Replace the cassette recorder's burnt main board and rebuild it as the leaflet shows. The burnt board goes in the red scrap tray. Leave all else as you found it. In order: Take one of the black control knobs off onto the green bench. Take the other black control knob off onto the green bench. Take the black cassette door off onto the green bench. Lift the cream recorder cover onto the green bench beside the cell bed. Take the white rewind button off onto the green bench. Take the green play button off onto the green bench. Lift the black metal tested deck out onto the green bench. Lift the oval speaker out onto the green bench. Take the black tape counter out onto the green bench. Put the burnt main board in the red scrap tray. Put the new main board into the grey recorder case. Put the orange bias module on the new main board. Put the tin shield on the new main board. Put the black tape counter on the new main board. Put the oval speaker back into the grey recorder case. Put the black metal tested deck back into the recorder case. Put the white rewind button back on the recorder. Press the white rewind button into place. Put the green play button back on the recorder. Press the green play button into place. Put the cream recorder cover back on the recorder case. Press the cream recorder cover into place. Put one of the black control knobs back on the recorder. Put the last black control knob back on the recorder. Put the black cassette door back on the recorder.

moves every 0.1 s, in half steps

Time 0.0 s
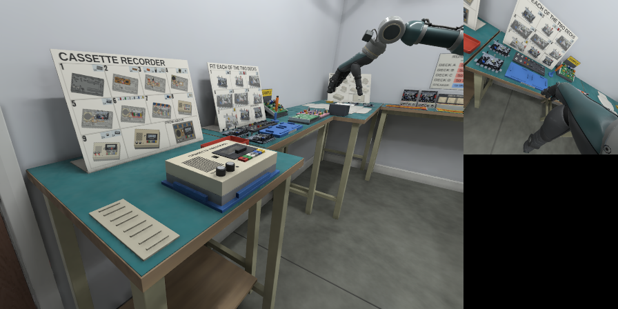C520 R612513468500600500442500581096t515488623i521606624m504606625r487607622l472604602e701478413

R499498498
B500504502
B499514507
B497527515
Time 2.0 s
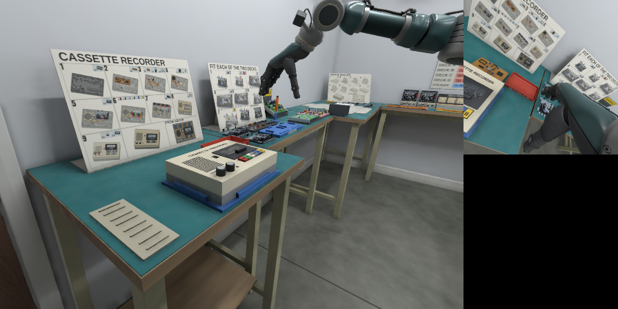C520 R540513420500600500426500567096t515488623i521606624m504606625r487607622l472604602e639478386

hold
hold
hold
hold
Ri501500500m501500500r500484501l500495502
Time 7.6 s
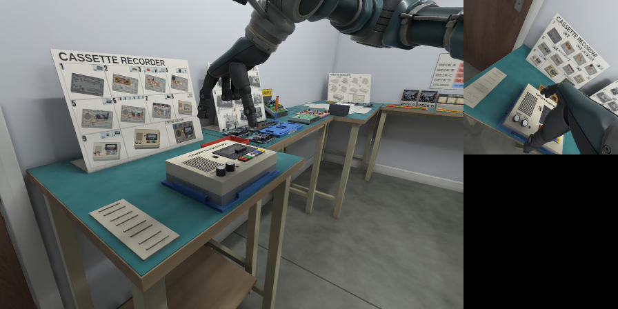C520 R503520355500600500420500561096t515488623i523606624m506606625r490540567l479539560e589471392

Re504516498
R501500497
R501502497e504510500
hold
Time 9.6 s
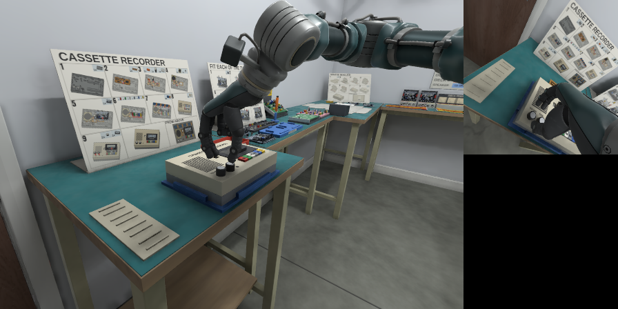C520 R501537351501600500420501560031t515524625i524569626m506570625r490540567l479539560e583482392

R501502497t500506499i499496499m500495499r500500499l500500499
R500516496t500502500i500498500m500499500e497502499
R498530496501500502500t500508499i500496499m500496499r500501498l500500499
R499532498t500499500i500502500m500502500r500501500l501500500
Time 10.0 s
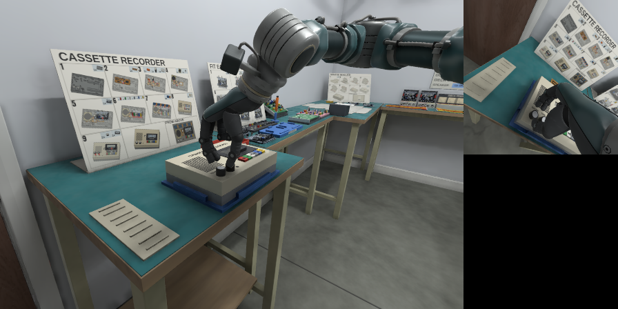C520 R501540350500600500420500560024t515527624i524566625m506567625r490540565l478539559e582482392

R501530497i500502500r500500501
R501518497l500500501
hold
hold
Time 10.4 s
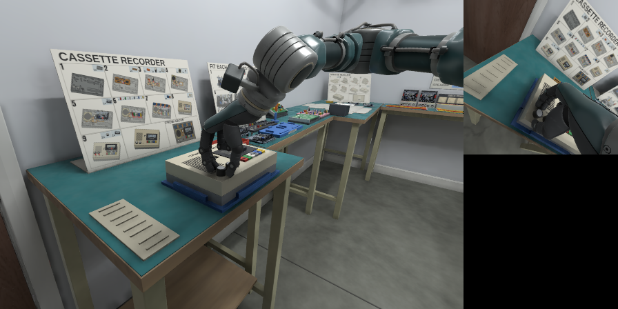C520 R501544351500600500420500560027t515526624i524568625m506568625r490540566l479539560e582485392

Rt500502500i500498500m500498500
Rt500504500i500496500m500496500
Rt500504500i500496500m500496500
Rt500504500i500496500m500496500
Rt500503500i500496500m500496500
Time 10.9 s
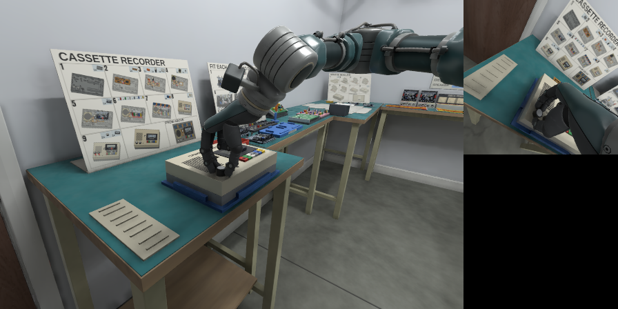C520 R501544351500600500420500560019t515530624i524564625m506564625r490540566l478539560e582485392

Rt500503500i500495500m500496500
Rt500503500i500495500m500496500
Rt500499500i500501500m500498500
Rt500508498i499496499m500497499r500500499l501500499
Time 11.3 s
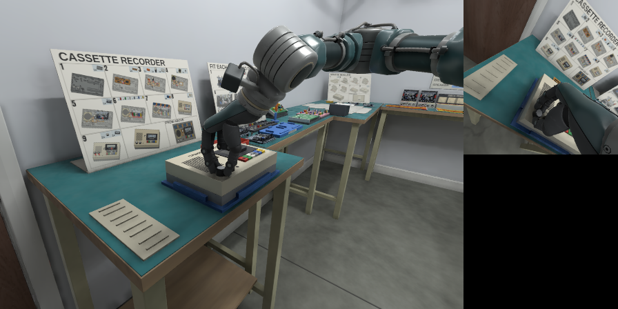C520 R501544351500600500420500560015t515531624i524561626m506561626r490540566l478539560e582485392

Rt501517495i498492497m500493497r500500497l501500497
Rt501517495
Rt502516495i499490497m500492497r500500497l501500497
Rm500492496r500500497l500500498
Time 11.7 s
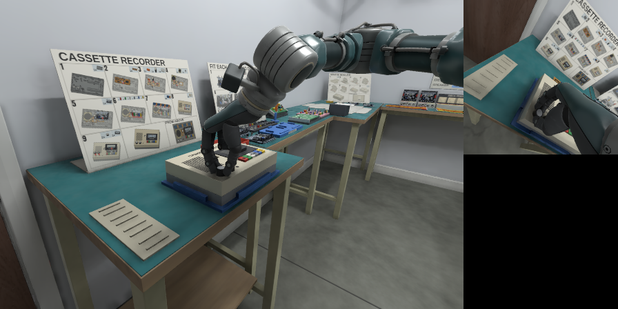C520 R501544350500600500420500560012t515533624i524560625m506560625r490540563l479539557e582485392

Rr500500497l500500498
Ri498491497r500500497l500500498
hold
R499496498r500501497l500501498
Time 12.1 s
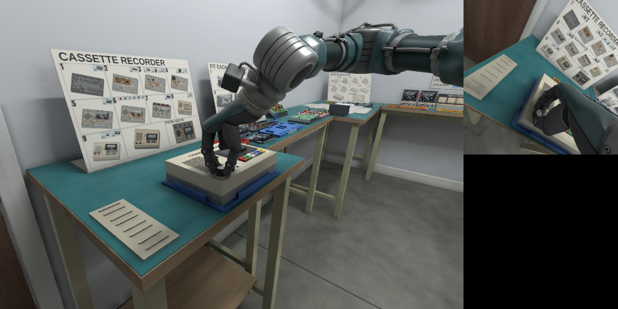C520 R501544351500600500420500560012t516533624i524560626m507560625r490540560l479540554e582485392

R499492498
R499486498
R499482498t502519493i498490496m499491496r499501498l500501498
R500476496t502521492i498489496m499490496
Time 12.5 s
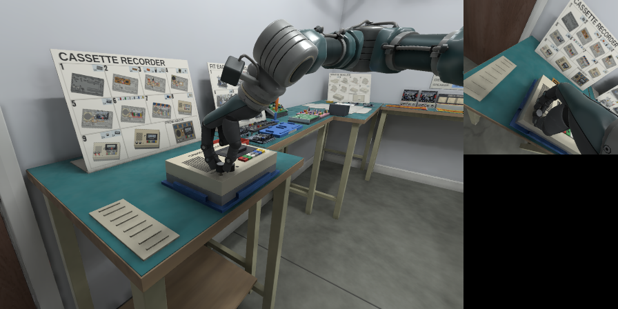C520 R501541351500600500420500560011t516533624i524559625m506560625r490541557l478541552e583484392

R500480496t502522492r500501499
R501488497i498489496r500502499
R499496498t502522491m499489495
Rt502523491i497488496
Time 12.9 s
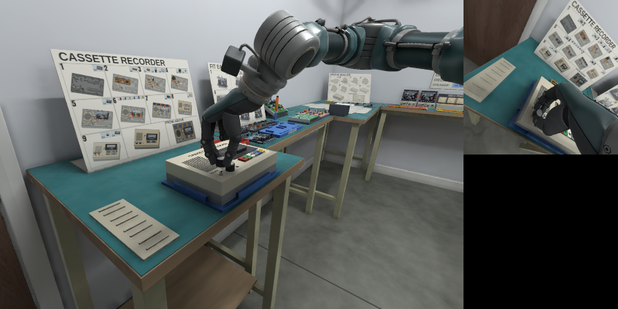C520 R501539351500600500420500560011t515534624i524559625m506560625r490543556l478541551e583483392

hold
R503498501
R508488518
R515480539
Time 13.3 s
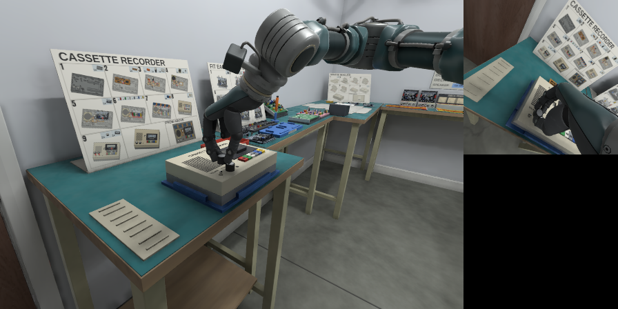C520 R502538353500600500420500560011t515534624i523560626m505560625r490543556l478541551e585483393

R526484570e577498512
R532494591e592506511
R529498583e581510506
R523500564e560512503
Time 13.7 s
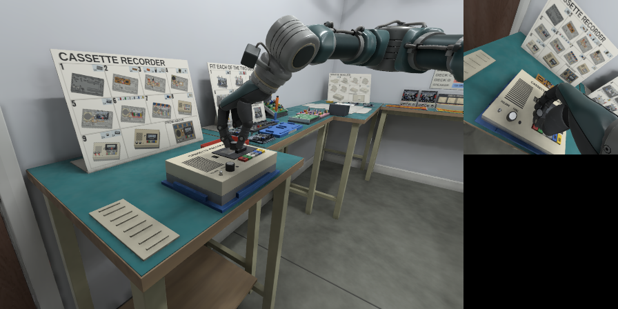C520 R508537371500600500420500560011t515534624i523560626m505560625r490543556l478541551e601483394

R518500553e550508500
R518500551
R520498552
R520498552
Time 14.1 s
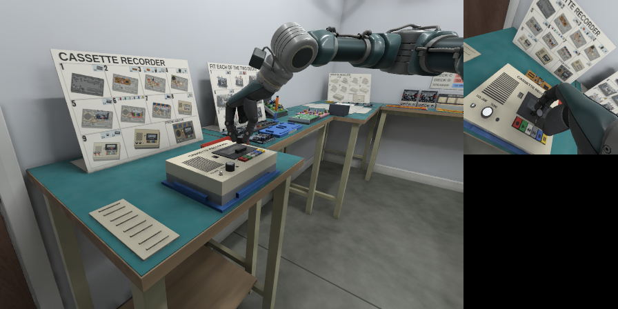C520 R512536383500600500420500560011t515534624i523560626m505560625r490543556l478541551e611485394

R520500550
R518498551
R518498553
R520500552
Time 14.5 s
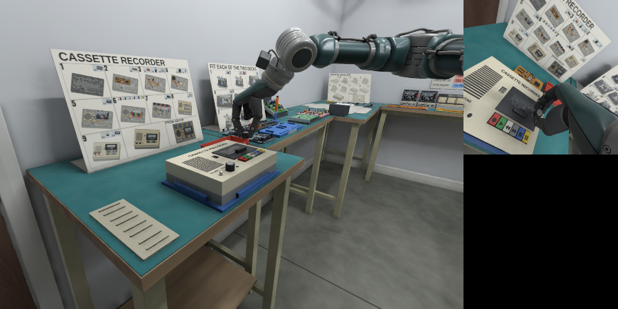C520 R517537394501600500420501560011t515534624i523560626m505560625r490543556l478541551e618487393

R520500552
R519500555501500502500e525500493
R523510569
R527528578
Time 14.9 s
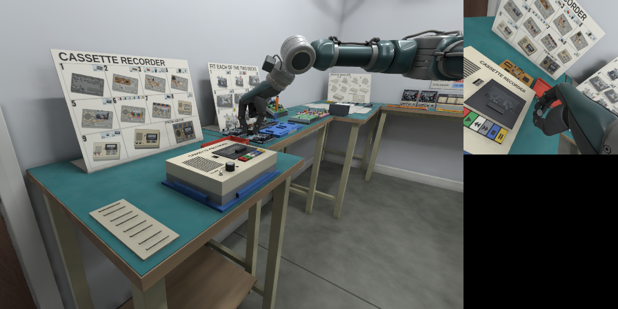C520 R521538408500600500420500560011t515534624i523560626m505560625r490543556l478541551e624488392

R522556556
R510576524
R502580504
R499568498
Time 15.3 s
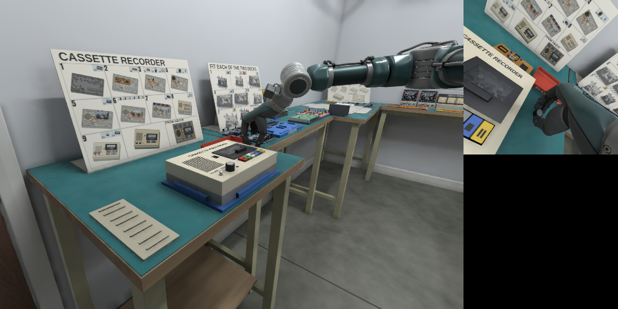C520 R523554414500600500420500560011t515534624i523560626m505560625r490543556l478541551e626493392

R500550496t502522492i498487495
R500532496
R501516497e496500502
hold
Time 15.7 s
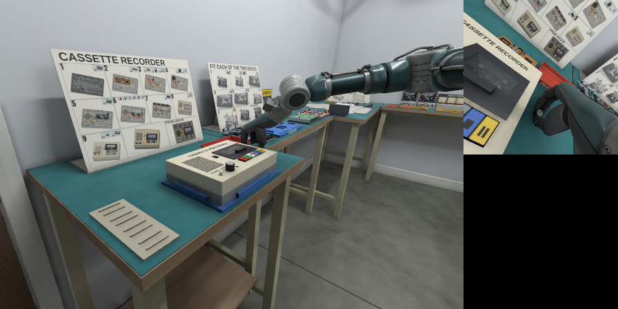C520 R523560414500600500420500560011t515534624i524559625m505560625r490543556l478541551e625495392

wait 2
Rt501512497i499494498m500494498
Rt500501500i500500501m500499500
Rt500499500i500501500m500501500
Rt500499500i500502500m500502500
Rt500499499i500502499m500502499
Rt500498500i500503500m500503500
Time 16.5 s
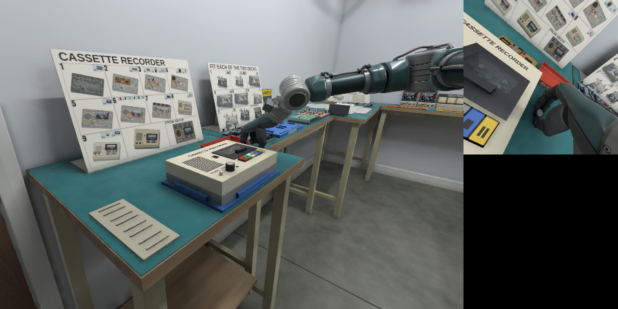C520 R523560414500600500420500560015t515531624i524561626m505562625r490543556l478541551e625495392

Rt500493500i500508500m500507500r500499504l500500502
Rt500492500i500508500l500499503
Rt501492500i500508500m501503500r500498507l501498506
hold
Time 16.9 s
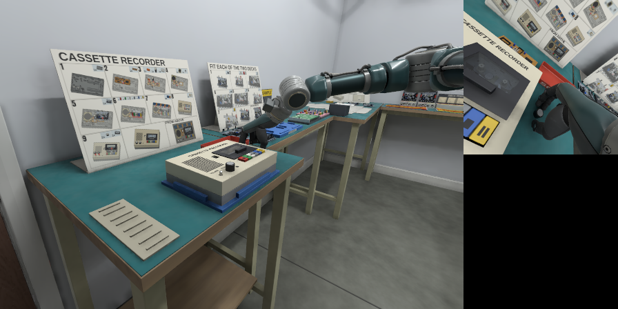C520 R523560414500600500420500560030t515524624i524569625m506568625r490541560l478540555e625495392

R499486498r500501503l500500503
R499462498t500504500i500499500m500499500r500499503l500500503
R498432496t500512498i500494499m500496499r500499501l500500501
R499408494t501520495i499490498m500492497r500500498l501500498
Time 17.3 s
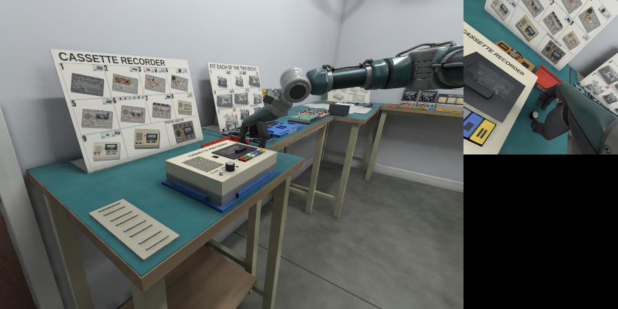C520 R523553414500600500420500560026t515527624i524569625m506567625r490540565l478540559e626493392

R495406478t500499500i500500501m500501500r500500501l500500501
R487422449t499492502i500503501e494474501
R477450421t499489503l500500502e476476504
R472478403m500502501e470482506
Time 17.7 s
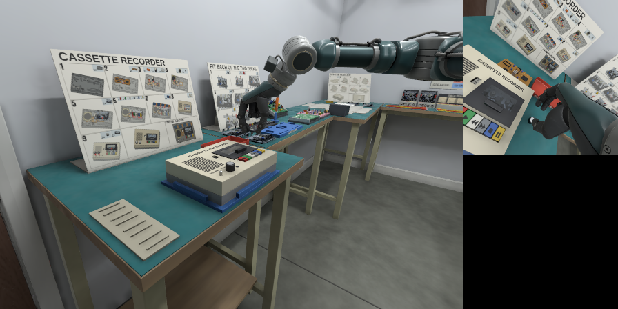C520 R522538407499600500420500560024t515528624i523568626m506567625r490540565l478539559e624488392

R468496396
R468500394
R468500394499500498500
R469500393
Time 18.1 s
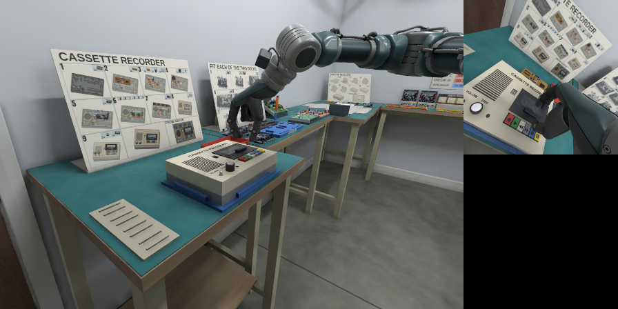C520 R514536383500600500420500560028t515525624i523569625m506568625r490540566l478540559e613485394

R470500395e425486504
R471500397e419480498
R475498411
R479500431
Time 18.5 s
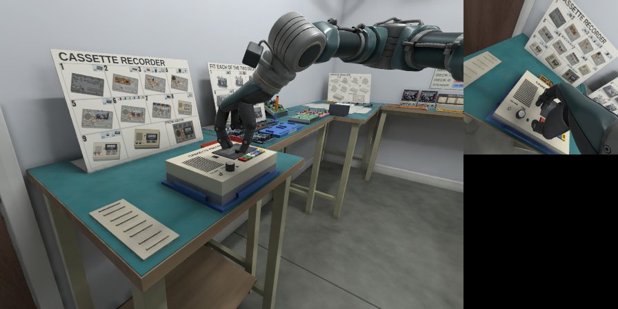C520 R508536364500600500420500560028t515525624i523569625m506568625r490540566l478540559e597482394

R488500457
R496500480
hold
hold
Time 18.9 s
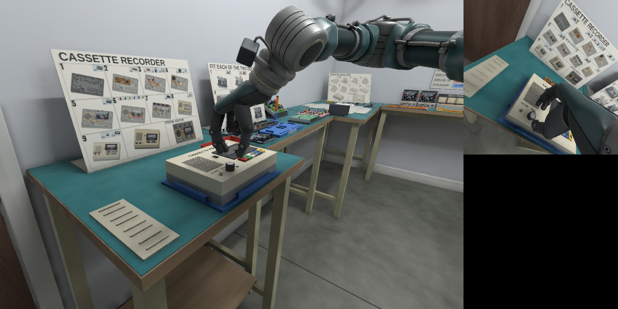C520 R506536356500600500420500560028t515525624i523569625m506568625r490540566l478540559e592481394

hold
R499516498
R499534498
R499538498
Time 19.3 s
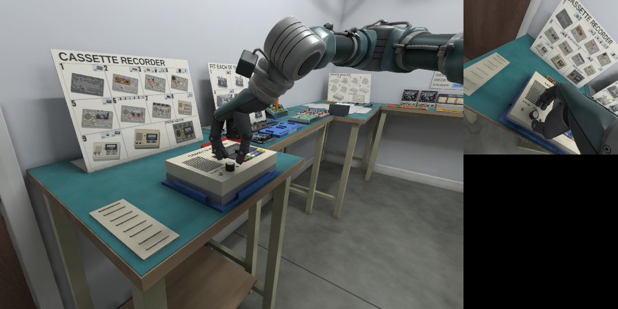C520 R506541357500600500420501560028t515525624i523569625m506568625r490540566l478540559e591483394

R499532498
R499518498
hold
hold
R501498497t500503500i500497500m500497500
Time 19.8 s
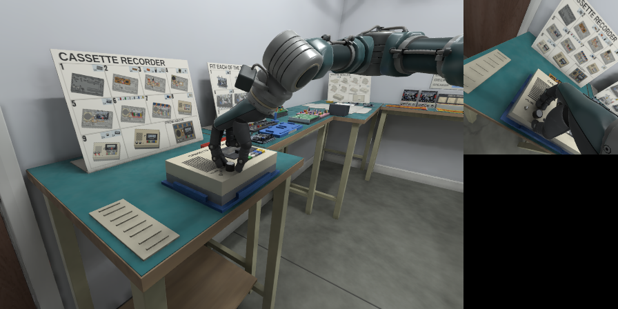C520 R506544357500600500420500560028t515525624i523569625m506568625r490540566l478540559e591486394

Rt500506500i500495500m500495500
Ri500495500m500495500
Rt500505500i500495500m500495500
Rt500504500i500495500m500495500
